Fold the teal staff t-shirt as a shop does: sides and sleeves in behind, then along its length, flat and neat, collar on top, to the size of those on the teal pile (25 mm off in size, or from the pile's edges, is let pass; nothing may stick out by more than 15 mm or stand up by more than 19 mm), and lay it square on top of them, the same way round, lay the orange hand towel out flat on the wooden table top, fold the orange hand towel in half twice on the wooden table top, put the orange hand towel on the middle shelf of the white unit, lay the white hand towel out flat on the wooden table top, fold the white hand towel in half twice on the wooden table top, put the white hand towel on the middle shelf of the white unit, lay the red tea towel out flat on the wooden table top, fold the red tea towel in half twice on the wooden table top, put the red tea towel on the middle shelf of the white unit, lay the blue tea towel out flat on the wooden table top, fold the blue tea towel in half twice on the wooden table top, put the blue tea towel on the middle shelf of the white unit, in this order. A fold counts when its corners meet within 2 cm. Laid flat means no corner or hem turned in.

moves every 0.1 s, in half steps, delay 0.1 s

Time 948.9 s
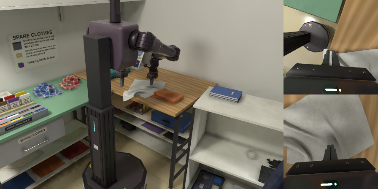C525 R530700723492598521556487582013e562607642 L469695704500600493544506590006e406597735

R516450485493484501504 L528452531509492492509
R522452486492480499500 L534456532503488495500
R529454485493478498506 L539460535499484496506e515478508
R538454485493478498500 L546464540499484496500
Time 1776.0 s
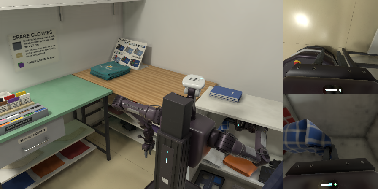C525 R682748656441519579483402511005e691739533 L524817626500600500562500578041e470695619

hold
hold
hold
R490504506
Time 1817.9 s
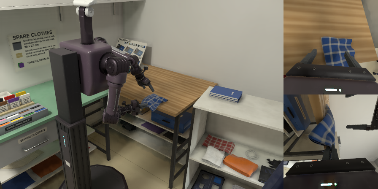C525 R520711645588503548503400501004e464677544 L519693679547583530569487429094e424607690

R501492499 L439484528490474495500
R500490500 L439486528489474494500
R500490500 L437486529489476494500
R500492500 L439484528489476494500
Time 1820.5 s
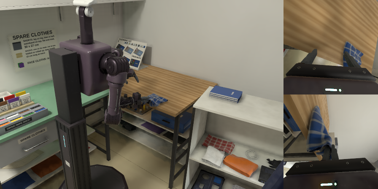C525 R524696650587506548506400503004e467677544 L491686693542584534589470465091e396606697

R526446523498500504500
R525446526
R527448527500498503500
R528450529500498503500
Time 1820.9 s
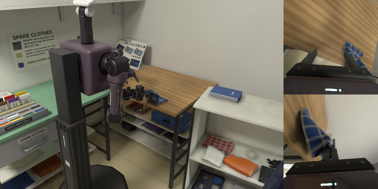C525 R531683657587510549509400504005e470677548 L491686693542584534589470465091e396606697

R531452529498500504500
R532452530
R534454532500498503500
R532456533498498504500
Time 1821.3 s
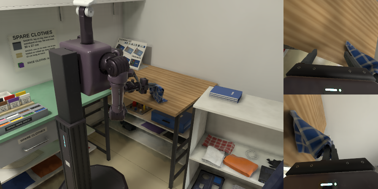C525 R538673664586512549511401506005e474677556 L491686693542584534589470465091e396606697

R534458532
R533462535499498501500
R536464535499498501500
R536466535500498503500
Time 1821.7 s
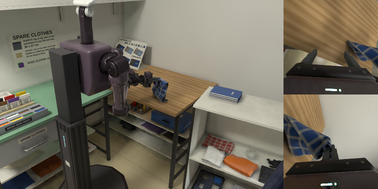C525 R545666672586514549512401507005e478675566 L491686693542584534589470465091e396606697

R538466536500498503500
R539468538e542482548
R540470539500500503500e554478546
R540472539500498503500e541476544
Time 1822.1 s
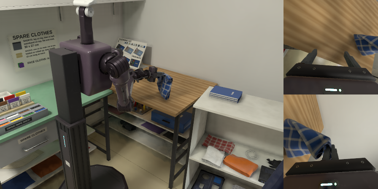C525 R555658682585516550514401508005e486671576 L491686693542584534589470465091e395606697

R534478532e523478535
R521486521e515484526
R511492506
R503496500
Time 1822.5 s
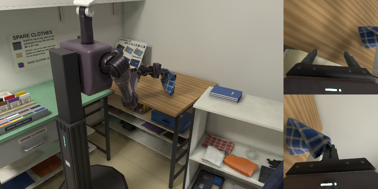C525 R559656686585517550515401508005e489668581 L491686693542584534589470465091e395606697

hold
R500498497499500501500
hold
hold
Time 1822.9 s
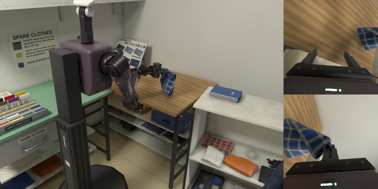C525 R559656687585518550515402509005e489668581 L491686693542584534589470465091e395606697

hold
hold
hold
hold
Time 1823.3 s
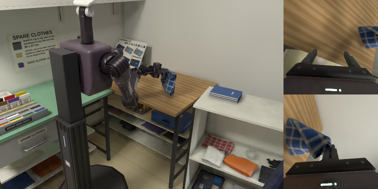C525 R559656686585518550515402509005e489668581 L491686693542584534589470465091e395606697

R499498496
hold
hold
hold
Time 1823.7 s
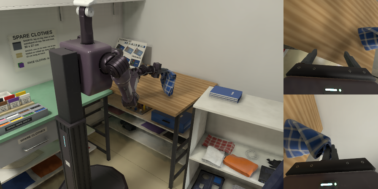C525 R559656686585518550515402509005e489668581 L491686693542584534589470465091e395606697

hold
hold
hold
hold
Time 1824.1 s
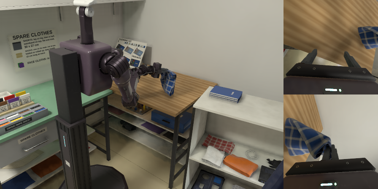C525 R559656686585518550515402509005e489668581 L491686693542584534589470465091e395606697

hold
hold
hold
hold
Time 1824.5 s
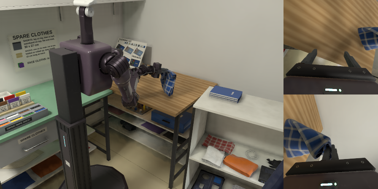C525 R559656686585518550515402509005e489668581 L491686693542584534589470465091e395606697

R499508496
R496520493
R494530490
R490534485
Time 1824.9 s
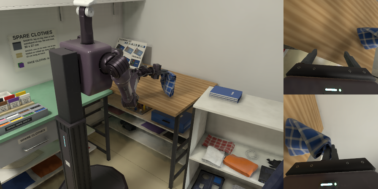C525 R558660686585518550515402509005e489669579 L491686693542584534589470465091e395606697

R486528481
R482522476501502499500
R478518472
R472514469501502499500
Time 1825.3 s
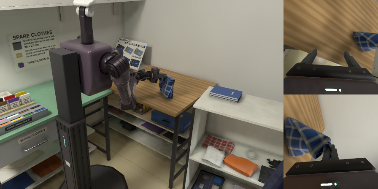C525 R554666681585517550514401509005e486672574 L491686693542584534589470465091e395606697

R471512467
R471514467501502499500
R472516466501502499500
R475518469501502499500
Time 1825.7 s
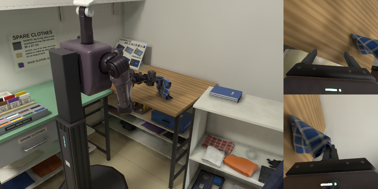C525 R547670673586516549514401508005e482674568 L491686693542584534589470465091e395606697

R475518472
R475520472501502499500
R476520470503502497500
R476522470
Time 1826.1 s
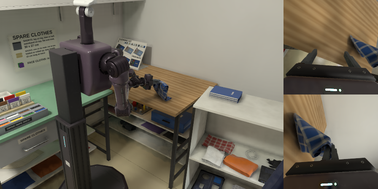C525 R542675668587514548512401506005e479676562 L491686693542584534589470465091e396606697

R476522470500500497500
R475522472500500497500
R476522473501502499500
R478522472503502497500
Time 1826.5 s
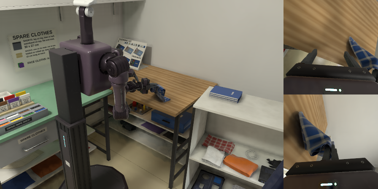C525 R537679663587513548511401506005e477677556 L491686693542584534589470465091e396606697

R475524472
R475524472
R476524473501500499500
R476526473
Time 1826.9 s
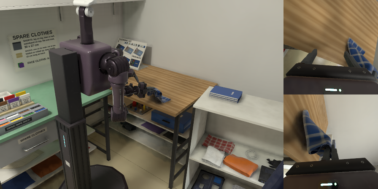C525 R531685657587511548510401505005e474678550 L491686693542584534589470465091e396606697

R476526473500500497500
R477526475
R479528476501500499500
R483528478503500497500
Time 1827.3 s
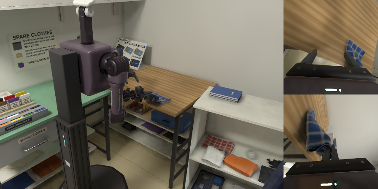C525 R526692651587509548508400505005e472677545 L491686693542584534589470465091e396606697

R486532481
R487534482503500497500
R488536484
R488538484501500499500
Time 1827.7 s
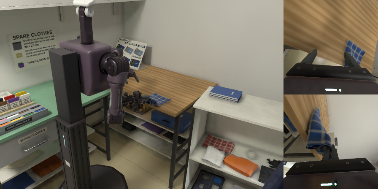C525 R523699648587507548506400503004e470677543 L491686693542584534589470465091e396606697

R491538487502500496500
R492540491
R496540493501502499500
R499538496501502499500
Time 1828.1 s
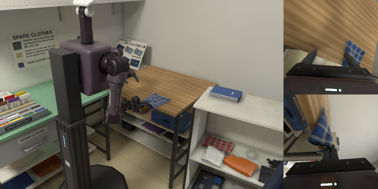C525 R522708646588505548504400502004e467677545 L491686693542584534589470465091e396606697

R497532497501500499500
R499522496
R500510497
hold
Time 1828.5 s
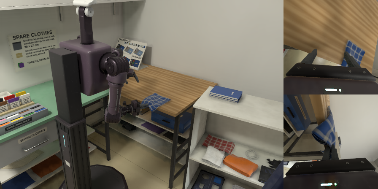C525 R522713646588504548503400502004e466677547 L491686693542584534589470465091e396606697

R500500497
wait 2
R500498497501500499500
hold
L517498493503504500500
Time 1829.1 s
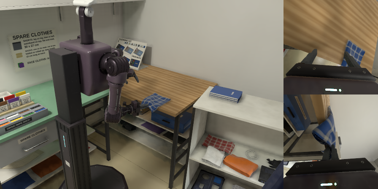C525 R522713646588503548503400501004e466677547 L491686693542584534589470465091e396606697

L541500485507508502500e549496494
L565504477511512503500e576498489
L582506472515518505500e589502483
L587510471518520505500e592504474
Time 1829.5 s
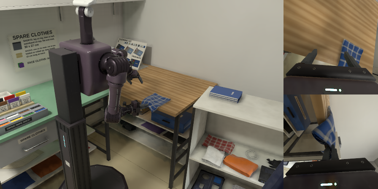C525 R522713646588503548503400501004e466677547 L504687689543583536586475455091e410606695

L584512471518520505503
L575514473517520504500
L569516476517520504500
L564518478518520503500
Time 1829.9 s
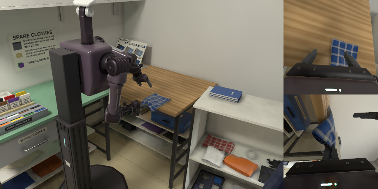C525 R522713646588503548503400501004e466677547 L524691683546579541577487438092e427607688

L558520478517520504504
L549522480517520504500
L542522481517520504500
L537526481514516504500
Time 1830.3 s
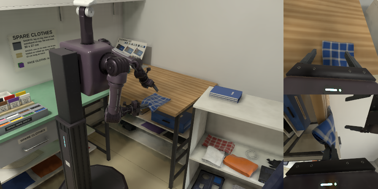C525 R522713646588503548503400501004e466677547 L534696680549575543568497427095e438609681

L532530482507508502500
L528536483503504500500
L524538484
L516536488
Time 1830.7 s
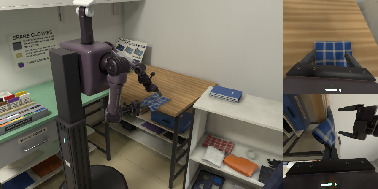C525 R522713646588503548503400501004e466677547 L541705676550575544565500424095e444615674

L507530493
L501524499
L499518499
L499514499
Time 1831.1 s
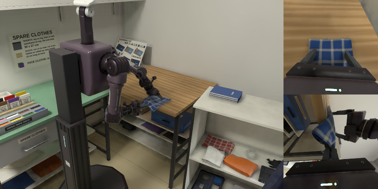C525 R522713646588503548503400501004e466677547 L542710676551574544565500424095e446618671

L499512499
L499508499
hold
L497500500
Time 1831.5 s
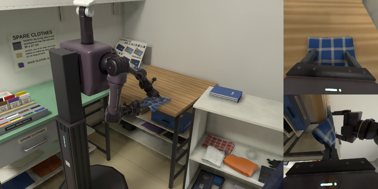C525 R522713646588503548503400501004e466677547 L542712676551574544565500424095e446620671

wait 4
L497500500
L496500501
hold
hold
hold
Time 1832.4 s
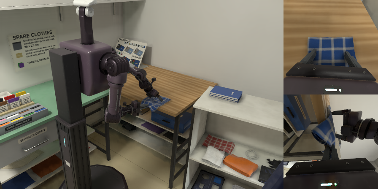C525 R522713646588503548503400501004e466677547 L542712676551574544565500424096e446620671

hold
R499500499500500500516
hold
hold
R500500500
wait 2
R497498500
